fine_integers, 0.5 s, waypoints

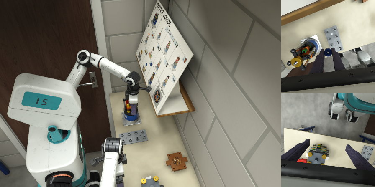R 295 -195 262, 0 0 -100, 0 100 0, 128. L 460 191 223, 0 0 -100, -23 -97 0, 25. Base. Camera 280 -642 1254, 18 67 -72, 97 -25 1
29487,-19477,26161,2,-31413,-25,12800,45993,19081,22337,31166,-3628,-70,2543,0,0,0

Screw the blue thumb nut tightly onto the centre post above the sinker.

29498,-19476,26202,6,-31415,-15,12800,46460,28800,25869,30866,6035,-11,0,4,-1,0
